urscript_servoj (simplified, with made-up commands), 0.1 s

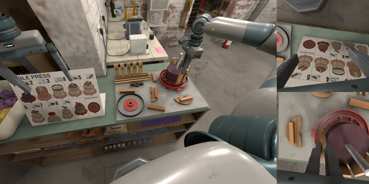R joints 123 80 -121 108 -84 90 -47, 487 -536 188, 0 0 -100, 96 -28 0, 11. L joints 112 35 -88 111 -68 97 -103, 520 143 334, 0 0 -100, 0 100 0, 128. Torso joints 668. Base. Camera 124 -36 609, 58 -28 -76, -44 -90 0
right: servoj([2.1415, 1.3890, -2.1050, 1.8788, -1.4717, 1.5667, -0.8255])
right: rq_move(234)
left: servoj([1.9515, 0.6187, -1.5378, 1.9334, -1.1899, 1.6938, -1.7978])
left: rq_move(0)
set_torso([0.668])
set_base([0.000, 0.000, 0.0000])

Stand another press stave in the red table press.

right: servoj([2.1278, 1.3917, -2.1087, 1.8815, -1.4795, 1.5517, -0.8252])
right: rq_move(255)
set_base([0.000, 0.000, -0.0004])
